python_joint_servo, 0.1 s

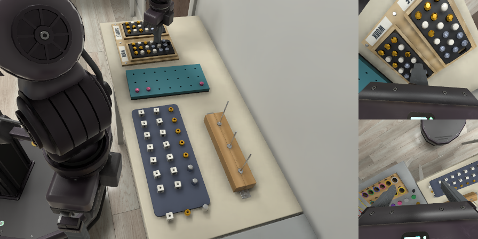R joints -21 126 25 119 -73 29 138, 403 -327 258, 0 0 -100, 0 100 0, 110. L joints 95 63 -117 104 -67 -4 106, 430 323 43, 0 1 -100, 40 92 1, 0. Torso joints 733. Base. Camera 496 -490 693, 5 60 -80, 99 8 12
right.servo_j([-0.362, 2.196, 0.440, 2.076, -1.267, 0.502, 2.405])
right.gripper.move(0.110)
left.servo_j([1.650, 1.105, -2.041, 1.817, -1.173, -0.066, 1.849])
left.gripper.move(0.000)
torso.move(0.733)
base.move(0.000, 0.000, 0.000)

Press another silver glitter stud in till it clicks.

right.servo_j([-0.359, 2.197, 0.441, 2.075, -1.270, 0.506, 2.405])
left.servo_j([1.650, 1.108, -2.036, 1.821, -1.181, -0.060, 1.851])
torso.move(0.732)
base.move(0.000, 0.000, -0.001)
